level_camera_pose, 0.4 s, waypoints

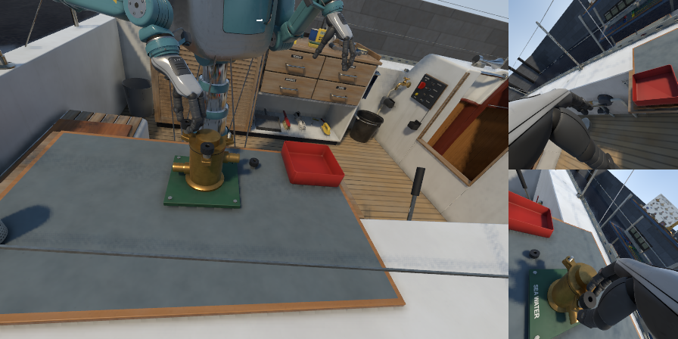R -104 289 492, 0 100 0, 72 0 -69, 34, tips 15 22 124, 23 72 125, 6 71 125. L 297 179 854, 0 100 0, -74 0 67, 96, tips 15 12 123, 21 -106 124, 4 -106 125. Base. Camera 464, 12 63 77, 98 -19 0
R474572373500600500572500431034t500500500i500500500m500500500 L574545464500600500426500567096t500500500i500500500m500500500 B500500500

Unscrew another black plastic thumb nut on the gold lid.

R474572373500600500499500400032t500503500i500498500m500498500 B501500501
